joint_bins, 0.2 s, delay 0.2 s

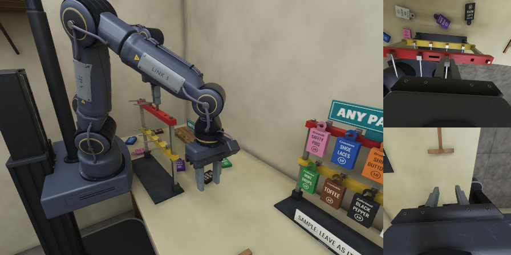R joints 22 6 -27 102 -12 58 -136, 292 -510 224, 0 0 -100, -100 -5 0, 40. L joints -60 34 1 80 -10 83 66, 296 -135 362, 0 0 -100, 5 -100 0, 13. Torso joints 511. Base. Camera 49 -870 559, 44 81 -38, 87 -49 -2

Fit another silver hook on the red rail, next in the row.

128 128 128 128 128 128 128 93 128 128 128 131 128 125 128 0 128 128 128 128
